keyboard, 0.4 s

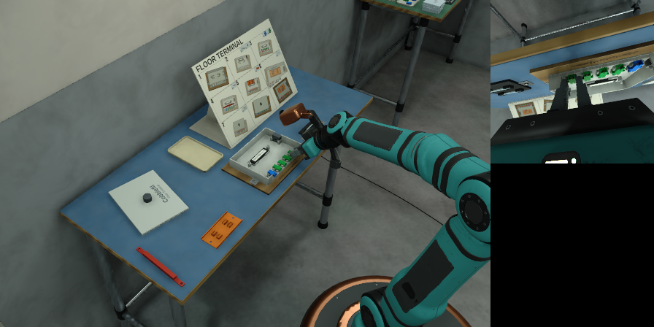R 163 972 1089, -54 74 41, -60 0 -80, 15. Camera 1010, 0 69 73, 100 0 0

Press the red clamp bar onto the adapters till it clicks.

> a22 r44 s23 k1 l1 z12
